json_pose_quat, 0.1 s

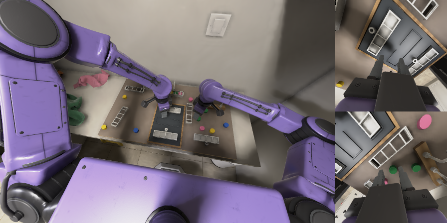R 454 -114 74, 1 1 -100, 87 -49 0, 41. L 433 83 87, 0 0 -100, -91 -41 1, 41. Base. Head 9 59. Camera 118 10 629, 51 8 -86, 15 -99 0
{"right": {"position": [0.454, -0.114, 0.074], "rotation": [0.001, -0.864, -0.504, -0.004], "gripper": 0.041}, "left": {"position": [0.433, 0.083, 0.087], "rotation": [0.003, 0.839, -0.544, 0.000], "gripper": 0.041}, "base": [0.000, 0.000, 0.000], "head": [0.151, 1.030]}

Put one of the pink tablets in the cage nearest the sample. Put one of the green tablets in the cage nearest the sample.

{"right": {"position": [0.452, -0.125, 0.068], "rotation": [0.001, -0.871, -0.492, 0.000]}, "left": {"position": [0.499, 0.118, 0.087], "rotation": [0.000, 0.903, -0.430, 0.003]}, "head": [0.152, 1.029]}
